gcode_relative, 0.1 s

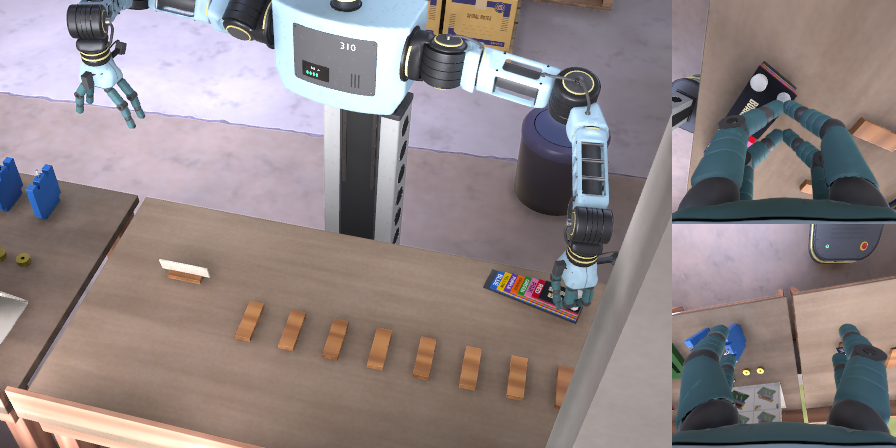R 388 -414 264, 0 0 -100, 0 100 0, 112, tips 19 -66 131, 19 66 131, -19 66 131, -19 -66 131. L 345 616 62, 0 1 -100, 84 54 0, 0, tips 19 6 131, 19 -7 131, -19 -7 131, -19 4 132. Base. Camera 1492 582 1352, -64 -27 -72, -39 92 0

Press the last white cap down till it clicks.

T2 G91 G1 X-1.2 Y0.1 Z1.7 A0.0 B0.0 C0.0 S0.1
